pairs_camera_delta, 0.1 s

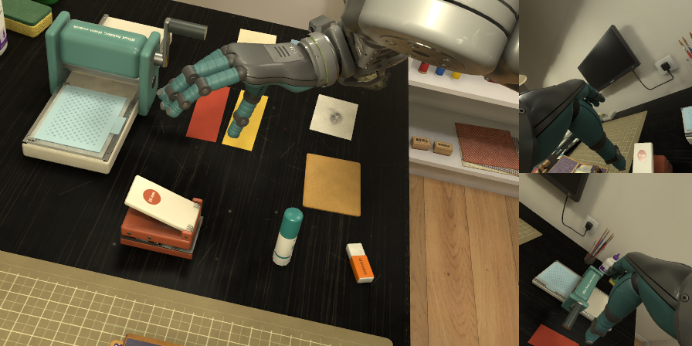R -102 -317 906, -16 70 69, -98 -19 -3, 96, tips 15 -12 123, 21 106 124, 4 106 125, -13 107 122. L -67 -72 790, -68 66 32, 62 29 72, 96, tips 15 12 123, 21 -106 124, 4 -106 125, -13 -107 122. Camera 1469, 15 -70 -70

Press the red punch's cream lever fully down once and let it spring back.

done
